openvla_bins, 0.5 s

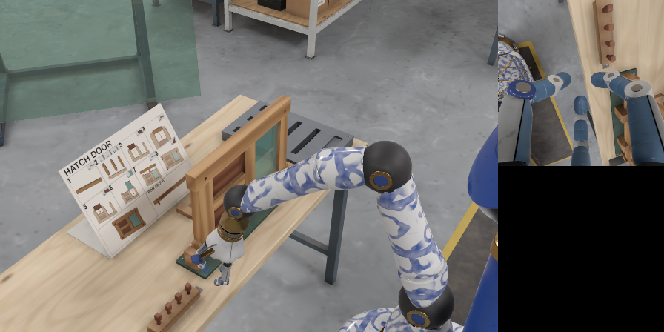R -78 254 1447, -24 71 66, -22 -71 67, 30, tips 0 -23 147, 20 12 147, -20 11 147. Base. Camera 1286, 0 -78 -63

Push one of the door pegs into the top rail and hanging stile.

82 142 208 113 183 132 52 128 128 128 128 128 128 128 128 128 128 128 128
